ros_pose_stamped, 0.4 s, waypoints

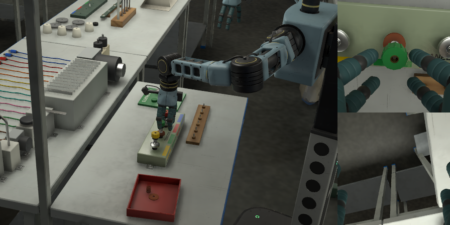R 426 -204 285, 0 0 -100, 0 100 0, 112, tips 19 -66 131, 19 66 131, -19 66 131, -19 -66 131. L 376 437 102, 0 0 -100, 32 -95 0, 32, tips 19 24 131, 19 -25 131, -19 -24 131, -19 24 131. Base. Camera -331 1830 981, 40 -79 -47, -88 -48 6
right_pose: {position: {x: 0.4257, y: -0.2042, z: 0.2846}, orientation: {x: 0.000, y: -1.000, z: 0.000, w: 0.001}}
right_gripper: {position: 0.1117}
right_thumb: {thumb_x: 0.0186, thumb_y: -0.0658, thumb_z: 0.1312}
right_index: {index_x: 0.0186, index_y: 0.0657, index_z: 0.1312}
right_middle: {middle_x: -0.0186, middle_y: 0.0657, middle_z: 0.1312}
right_ring: {ring_x: -0.0186, ring_y: -0.0657, ring_z: 0.1312}
left_pose: {position: {x: 0.3760, y: 0.4368, z: 0.1024}, orientation: {x: -0.987, y: -0.162, z: -0.002, w: 0.001}}
left_gripper: {position: 0.0325}
left_thumb: {thumb_x: 0.0191, thumb_y: 0.0242, thumb_z: 0.1306}
left_index: {index_x: 0.0186, index_y: -0.0245, index_z: 0.1312}
left_middle: {middle_x: -0.0186, middle_y: -0.0245, middle_z: 0.1314}
left_ring: {ring_x: -0.0186, ring_y: 0.0243, ring_z: 0.1310}
base: {forward: 0.0000, left: 0.0000, turn_left: 0.000}

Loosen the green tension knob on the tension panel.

right_pose: {position: {x: 0.4257, y: -0.2043, z: 0.2846}, orientation: {x: 0.000, y: -1.000, z: 0.000, w: 0.000}}
left_pose: {position: {x: 0.3806, y: 0.4564, z: 0.1025}, orientation: {x: -0.920, y: 0.393, z: -0.003, w: 0.002}}
left_gripper: {position: 0.0321}
left_thumb: {thumb_x: 0.0191, thumb_y: 0.0240, thumb_z: 0.1305}
left_index: {index_x: 0.0186, index_y: -0.0249, index_z: 0.1311}
left_middle: {middle_x: -0.0186, middle_y: -0.0237, middle_z: 0.1307}
left_ring: {ring_x: -0.0186, ring_y: 0.0244, ring_z: 0.1310}
base: {forward: 0.0000, left: -0.0001, turn_left: 0.000}
